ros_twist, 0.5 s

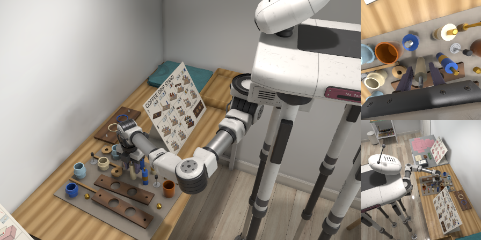R 660 141 69, 0 0 -100, -97 23 0, 41. Base. Camera 217 1004 1126, 20 -74 -64, -96 -28 1

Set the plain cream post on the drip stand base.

twist: {linear: {x: 0.000, y: 0.000, z: 0.010}, angular: {x: 0.00, y: 0.00, z: 0.00}}
gripper: {position: 0.001}
cmd_vel: {linear: {x: 0.000, y: 0.000}, angular: {z: 0.000}}
